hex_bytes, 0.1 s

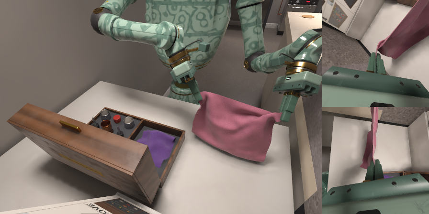R 105 360 475, 43 81 -40, -25 -32 -91, 2. L 326 365 371, -37 70 -61, -7 63 77, 2. Base. Camera 584, -3 64 77, 100 5 0

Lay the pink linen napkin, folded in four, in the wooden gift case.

7CA835845800800800FFF8037F086C800800800FFF800800800
